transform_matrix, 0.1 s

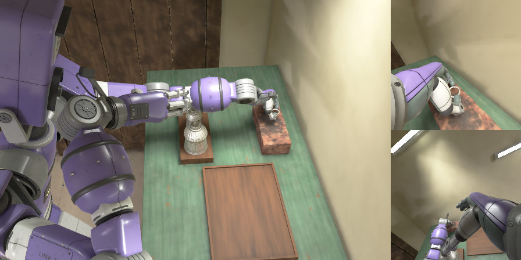R 359 90 491, 8 87 -49, 100 -7 4, 96, tips 15 -12 123, 21 106 124, 4 106 125, -13 107 122. L 709 471 86, 49 -13 -87, -25 -97 0, 15, tips 18 -26 106, 17 -68 107, 6 -45 66, -10 -42 58. Base. Camera 495 -559 1060, -6 69 -72, 100 8 -1
right matrix: 0.002 0.997 0.078 0.359 0.492 -0.069 0.868 0.090 0.870 0.037 -0.491 0.491; gripper: 0.096; thumb: 0.015 -0.012 0.123; index: 0.021 0.106 0.124; middle: 0.004 0.106 0.125; ring: -0.013 0.107 0.122
left matrix: 0.838 -0.250 0.486 0.709 -0.216 -0.968 -0.125 0.471 0.502 0.000 -0.865 0.086; gripper: 0.015; thumb: 0.018 -0.026 0.106; index: 0.017 -0.068 0.107; middle: 0.006 -0.045 0.066; ring: -0.010 -0.042 0.058
base: 0.000 0.000 0.000

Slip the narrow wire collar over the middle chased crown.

right matrix: 0.002 0.997 0.078 0.359 0.493 -0.069 0.867 0.090 0.870 0.037 -0.491 0.491
left matrix: 0.839 -0.241 0.487 0.676 -0.209 -0.970 -0.120 0.480 0.502 -0.001 -0.865 0.115; gripper: 0.012; thumb: 0.018 -0.028 0.105; index: 0.017 -0.066 0.106; middle: 0.006 -0.044 0.067; ring: -0.010 -0.042 0.059
